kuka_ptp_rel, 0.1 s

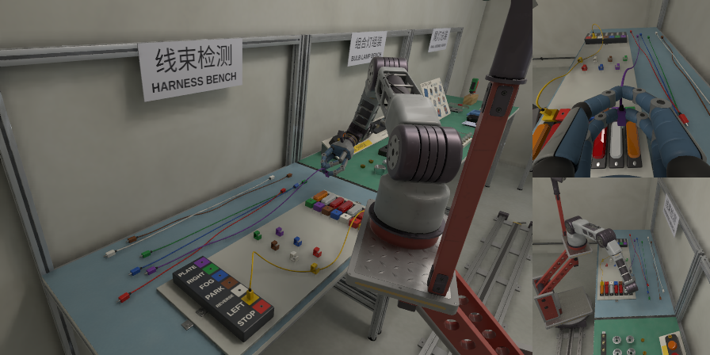R joints 72 71 69 33 95 -66, 464 -449 966, 31 82 -48, 93 -35 0, 0, tips 19 -3 146, 18 6 147, -18 11 146, -18 -11 145. Torso joints 566. Base. Camera 236 792 1527, 32 -84 -44, -93 -38 3

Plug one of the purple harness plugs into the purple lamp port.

PTP_REL {A1 0.22, A2 3.37, A3 -1.83, A4 1.51, A5 3.37, A6 -0.71}
SET_thumb({thumb_x 0.1, thumb_y -1.0, thumb_z 0.8})
SET_index({index_x 0.0, index_y 0.8, index_z 1.6})
